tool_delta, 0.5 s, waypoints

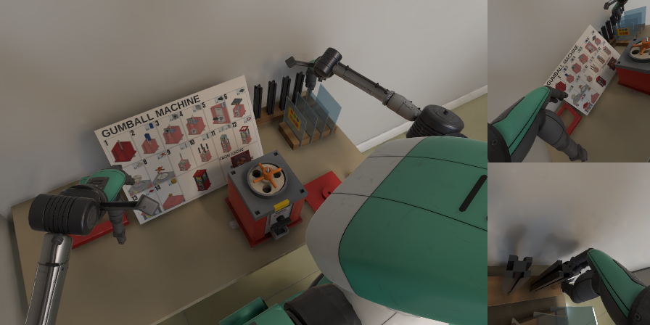R 236 834 873, -1 100 1, 12 -1 99, 5, tips 16 36 123, 25 57 125, 5 56 124, -10 40 61, -21 40 56. L -227 608 300, -1 100 0, 9 0 -100, 96, tips 15 16 121, 21 -108 123, 4 -110 123, -13 -111 119, -28 -108 100. Base. Camera 925, 1 83 56, 100 -1 0

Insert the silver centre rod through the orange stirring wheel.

R501498435500500500495t502521491i496487494m500488494r500500497l500501497 L500500500500500499500t500500500i500496497m500500500r500500500l500500500 B500500500
